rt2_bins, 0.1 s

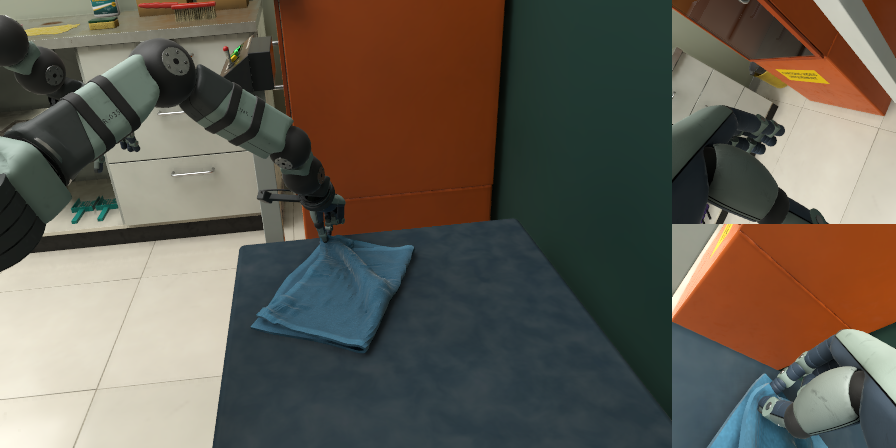R 609 -388 23, 1 0 -100, 100 -5 1, 0, tips 13 31 103, 13 48 104, 5 37 56, -9 35 49. L 465 -59 227, 0 0 -100, -100 0 0, 81, tips 13 10 103, 18 -89 104, 3 -89 105, -11 -90 102. Camera -308 -758 581, 82 31 -48, 32 -94 -7

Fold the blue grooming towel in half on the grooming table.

0 129 128 128 128 128 128 223 129 124 128 128 131 128 128 128 128 128 128 129 128 128 128 128 128 128 0 128 128 128 128 128 128 128 128 128 128 128 128
